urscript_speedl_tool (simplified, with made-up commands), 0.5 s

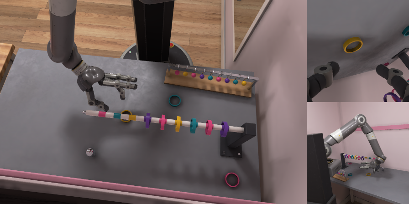R -173 888 369, 58 68 -44, 81 -44 38, 67, tips 0 -46 176, 30 124 157, 0 44 178, -30 124 157. Base. Camera 1784, 0 92 38, 100 0 0

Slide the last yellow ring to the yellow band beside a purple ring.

speedl(in_tool([0.016, 0.005, 0.087, 0.36, 0.22, -0.71]), a=5)
rq_move(143)
set_thumb([0.000, 0.000, 0.000])
set_index([0.000, 0.000, 0.000])
set_middle([0.000, 0.000, 0.000])
set_ring([0.000, 0.000, 0.000])
set_base([0.000, 0.000, 0.000])
